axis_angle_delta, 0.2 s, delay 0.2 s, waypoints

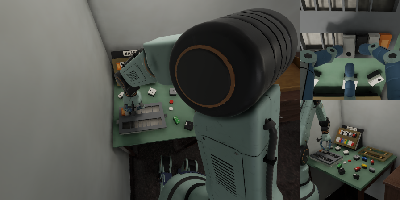R 323 346 75, 0 2 -100, 24 97 2, 32, tips 0 -22 147, 22 13 147, -21 12 146. Base. Camera 42 219 666, 49 7 -87, 13 -99 0

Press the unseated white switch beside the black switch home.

position: -0.6 -0.9 0.4; rotation: -0.04 0.15 0.99 27.9; gripper: 2.1; thumb: 0.0 0.4 0.1; index: -0.7 -0.4 0.0; middle: 0.5 -0.3 0.0
base: 0.0 0.0 0.0
